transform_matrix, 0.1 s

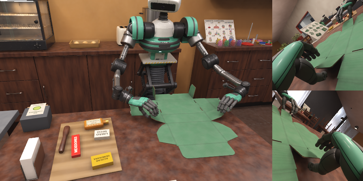R 614 -214 797, 35 50 -79, 46 64 61, 50, tips 19 15 125, 21 80 126, 4 80 126, -13 81 121, -28 83 109. L 639 189 795, 28 -53 -80, -37 71 -60, 49, tips 19 -16 124, 21 -80 126, 4 -80 125, -13 -81 122, -27 -82 110. Base. Camera 1396 -453 1331, -88 17 -44, 18 98 2
right matrix: -0.813 0.463 0.353 0.614 0.582 0.645 0.495 -0.214 0.002 0.608 -0.794 0.797; gripper: 0.050; thumb: 0.019 0.015 0.125; index: 0.021 0.080 0.126; middle: 0.004 0.080 0.126; ring: -0.013 0.081 0.121; little: -0.028 0.083 0.109
left matrix: -0.883 -0.375 0.282 0.639 -0.469 0.708 -0.528 0.189 -0.001 -0.599 -0.801 0.795; gripper: 0.049; thumb: 0.019 -0.016 0.124; index: 0.021 -0.080 0.126; middle: 0.004 -0.080 0.125; ring: -0.013 -0.081 0.122; little: -0.027 -0.082 0.110
base: 0.000 0.000 0.000

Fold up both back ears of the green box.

right matrix: -0.812 0.469 0.346 0.617 0.583 0.651 0.486 -0.180 0.002 0.597 -0.803 0.803; gripper: 0.057; thumb: 0.016 0.011 0.124; index: 0.021 0.083 0.126; middle: 0.004 0.083 0.125; ring: -0.013 0.083 0.121; little: -0.028 0.085 0.109
left matrix: -0.883 -0.378 0.278 0.637 -0.469 0.717 -0.516 0.154 -0.004 -0.586 -0.810 0.801; gripper: 0.057; thumb: 0.016 -0.011 0.124; index: 0.021 -0.083 0.126; middle: 0.004 -0.083 0.125; ring: -0.013 -0.083 0.122; little: -0.028 -0.086 0.110
